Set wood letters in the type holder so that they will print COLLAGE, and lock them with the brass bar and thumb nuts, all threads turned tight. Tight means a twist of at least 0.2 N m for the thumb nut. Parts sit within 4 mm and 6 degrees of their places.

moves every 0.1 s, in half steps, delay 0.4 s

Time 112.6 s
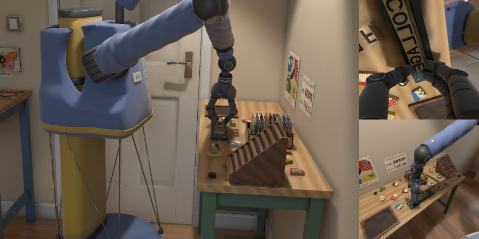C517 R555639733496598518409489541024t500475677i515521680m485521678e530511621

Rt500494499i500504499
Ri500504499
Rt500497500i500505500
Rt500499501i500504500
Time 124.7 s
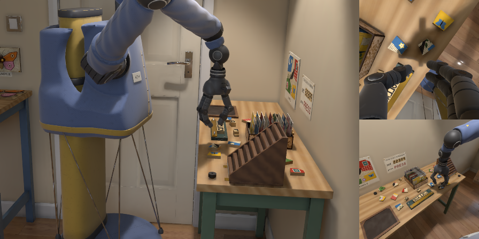C517 R543625672499600500411500455031t500473677i515526678m485526678e483501590

R491502379497458500500e422548457
R489500380497458500500e425546462
R491502379496458499500e431548467
R491506382496460499500e438546472
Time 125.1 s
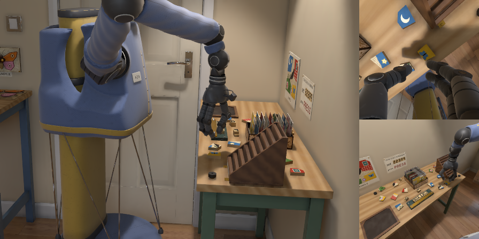C517 R542626646500600501429501430031t500473677i515526678m485526678e463510576

R492510383497460500500e445544476
R492514390497462500500e454542480
R493520417497472500500e470534486
R496524445496482499500e485526490
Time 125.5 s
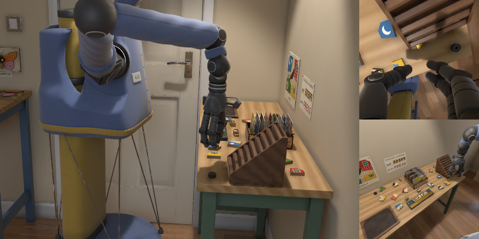C517 R539627619500600501455501411031t500473677i515526678m485526678e446520568

R499514476496490499500
R499504494
hold
hold
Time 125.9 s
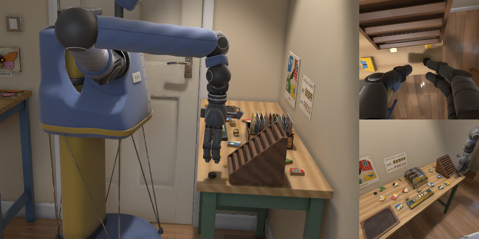C517 R538631597500600502480502402031t500473677i515526678m485526678e436529564

hold
hold
R500496503
R500494503
